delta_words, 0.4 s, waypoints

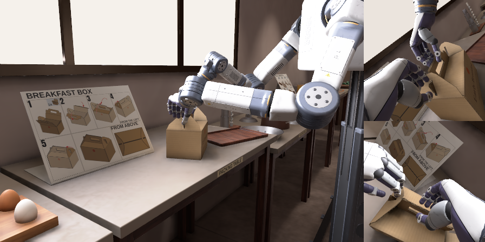R 24 167 1084, -3 98 -20, -98 0 18, 20, tips 15 29 124, 21 64 125, 4 64 125, -12 64 122, -27 67 109. L 4 181 993, -13 86 50, 21 51 -83, 22, tips 15 -29 125, 22 -68 126, 4 -64 125, -12 -65 122, -27 -67 109. Base. Camera 1138, 0 19 98, 100 0 0

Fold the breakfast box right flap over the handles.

R right 16 up 33 away 75 tipnear 8 tipleft 4 open 1t500500499i499500500m500500500r500500500l500500500 L right 0 close 1t500500500i499503499m500500500r500500500l500500500 B500500500
